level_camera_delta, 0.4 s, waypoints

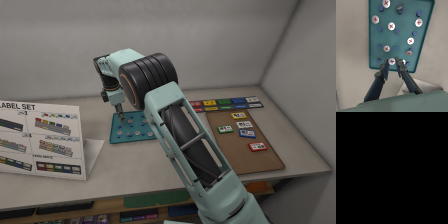R -230 568 538, 0 100 1, 50 1 -87, 23. Base. Camera 639, 0 70 71, 100 0 0

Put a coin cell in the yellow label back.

R653488553499515500494 B500500500
